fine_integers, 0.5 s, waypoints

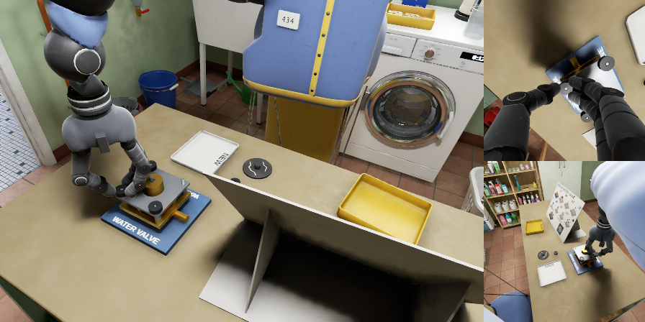R 761 -208 95, -1 0 -100, -71 70 0, 13, tips 0 -18 176, 15 17 178, -15 18 178. Camera 1090 160 552, -71 -25 -66, -36 93 3
76129,-20826,9451,12049,-28947,-13,1307,0,-1832,17623,1517,1656,17772,-1517,1794,17777

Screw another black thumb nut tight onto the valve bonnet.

75806,-20797,9357,-2757,-31203,40,55,0,-664,17148,1517,880,17457,-1517,839,17452
